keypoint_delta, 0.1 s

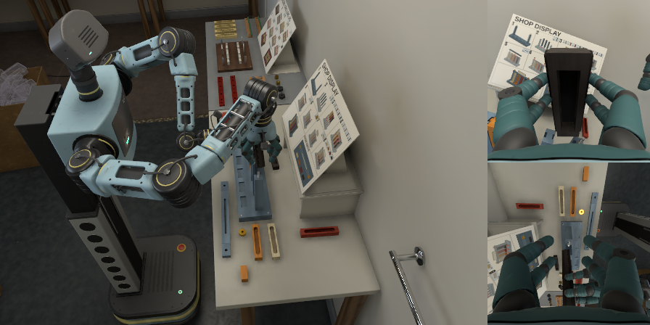R 21 785 761, 0 100 0, -100 0 -9, 42, tips 19 -29 131, 19 29 131, -19 29 131, -19 -29 131. L 1 826 904, 98 3 18, 18 -30 -94, 51, tips 18 33 130, 19 -34 131, -19 -34 131, -19 33 131. Base. Camera 1180, -3 73 68, 100 4 0

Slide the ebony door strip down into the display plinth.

R500500499505501501496501500t500499500i500500500m500500500r500499500 L501505489496506494509480471t500477494i500539485m500538485r500461485 B500500500
